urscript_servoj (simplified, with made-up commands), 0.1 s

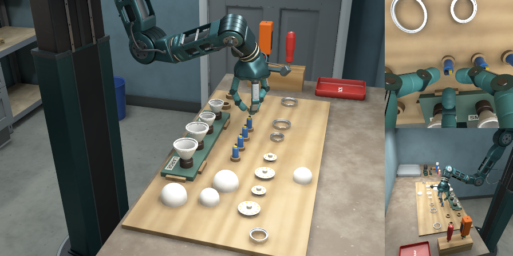R joints -4 12 101 36 -93 123, 463 91 87, 0 0 -100, -35 -94 0, 22, tips 0 -22 151, 16 9 151, -16 9 151. Torso joints 780. Base. Camera 972 -962 642, -49 73 -47, 84 55 -3
servoj([-0.0700, 0.2080, 1.7646, 0.6231, -1.6291, 2.1479])
rq_move(217)
set_thumb([0.000, -0.022, 0.151])
set_index([0.016, 0.009, 0.151])
set_middle([-0.016, 0.009, 0.151])
set_torso([0.780])
set_base([0.000, 0.000, 0.0000])

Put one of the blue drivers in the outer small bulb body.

servoj([-0.0704, 0.2046, 1.7697, 0.6210, -1.6252, 2.1457])
rq_move(229)
set_thumb([0.000, -0.023, 0.152])
set_index([0.016, 0.009, 0.152])
set_middle([-0.017, 0.010, 0.152])
set_base([0.000, 0.000, -0.0005])
